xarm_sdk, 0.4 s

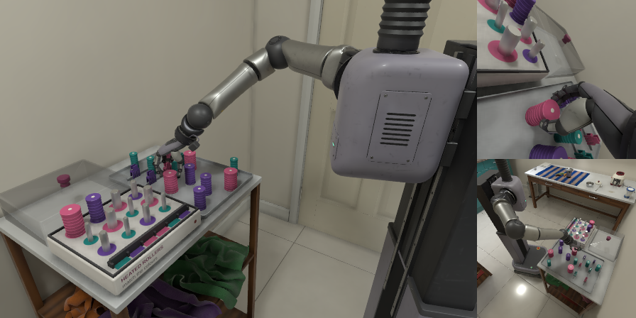R 556 -193 68, 0 -1 -100, 99 13 0, 38, tips 13 14 105, 20 64 105, 6 65 105, -8 34 56. Base. Camera 201 563 521, 17 -88 -45, -98 -19 1
arm.set_servo_cartesian([556.0, -193.3, 68.1, 179.9, 0.4, 97.5])
arm.set_gripper_position(396)
arm.move_thumb(12.8, 14.2, 104.6)
arm.move_index(20.0, 64.1, 105.2)
arm.move_middle(5.7, 64.6, 105.2)
arm.move_ring(-8.3, 34.0, 55.6)
base.move(0.0, 0.0, 0.0)

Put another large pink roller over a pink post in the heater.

arm.set_servo_cartesian([556.0, -193.4, 66.6, 179.9, 0.4, 97.5])
arm.set_gripper_position(216)
arm.move_thumb(13.7, 30.0, 101.4)
arm.move_index(19.3, 57.2, 104.3)
arm.move_middle(5.3, 57.6, 103.3)
arm.move_ring(-8.3, 34.0, 52.6)
base.move(-0.1, 0.1, 0.0)
